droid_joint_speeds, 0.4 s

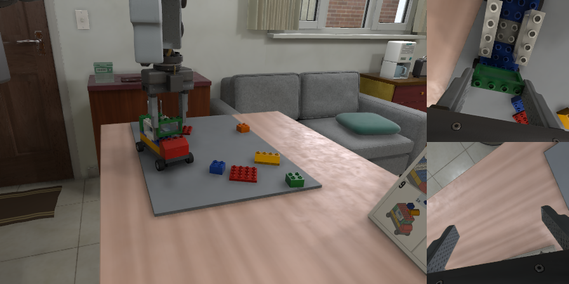R joints 147 2 -135 110 -33 41 -164, 457 -74 1162, 0 0 -100, 0 100 0, 110. L joints 108 49 -119 132 -71 -1 114, 396 317 954, 0 0 -100, 82 57 0, 63. Torso joints 764. Base. Camera 510 -375 1184, -1 92 -38, 100 2 2

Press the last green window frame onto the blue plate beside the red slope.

[0.00, 0.00, 0.00, 0.00, 0.00, 0.00, 0.00, 0.00, -0.07, 0.01, -0.02, -0.02, 0.02, -0.07, -0.03, 0.54, 0.000, 0.000, 0.000, 0.000]
